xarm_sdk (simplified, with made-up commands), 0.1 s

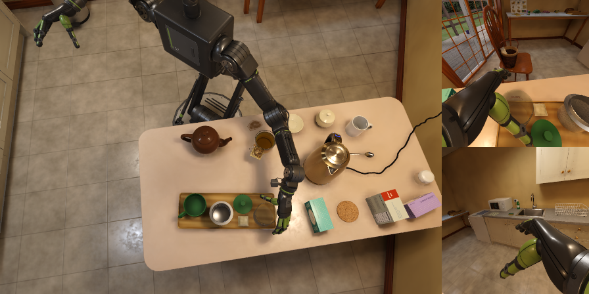R 435 -269 541, 65 41 -63, 70 -64 31, 96, tips 15 -12 123, 21 106 124, 4 106 125, -13 107 122, -28 104 102. L 422 667 134, 48 -35 -80, -60 -80 0, 96, tips 15 31 111, 21 -124 112, 4 -125 113, -13 -126 109, -29 -121 88. Base. Camera 651 603 1335, -28 -21 -94, -59 81 -1
right.set_servo_cartesian([435.1, -268.6, 540.9, 154.0, -45.1, 66.9])
right.set_gripper_position(850)
right.move_thumb(14.9, -12.0, 123.1)
right.move_index(21.1, 105.6, 124.2)
right.move_middle(3.9, 106.3, 125.3)
right.move_ring(-12.5, 106.7, 121.6)
right.move_little(-28.2, 104.4, 102.2)
left.set_servo_cartesian([421.9, 666.8, 133.9, -179.9, -36.4, -36.7])
left.set_gripper_position(850)
left.move_thumb(15.0, 31.2, 111.4)
left.move_index(21.1, -124.4, 111.8)
left.move_middle(3.9, -124.8, 113.0)
left.move_ring(-12.6, -125.5, 108.9)
left.move_little(-29.4, -121.0, 87.9)
base.move(0.0, 0.0, 0.0)

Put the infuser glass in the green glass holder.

right.set_servo_cartesian([435.2, -268.7, 540.9, 154.0, -45.2, 66.9])
left.set_servo_cartesian([418.1, 665.3, 125.7, -179.9, -36.4, -36.7])
left.move_thumb(15.0, 25.7, 115.9)
left.move_index(21.1, -116.4, 117.8)
left.move_middle(3.9, -117.3, 119.0)
left.move_ring(-12.6, -118.0, 114.9)
left.move_little(-28.9, -116.5, 92.5)
base.move(-0.1, 0.1, 0.0)
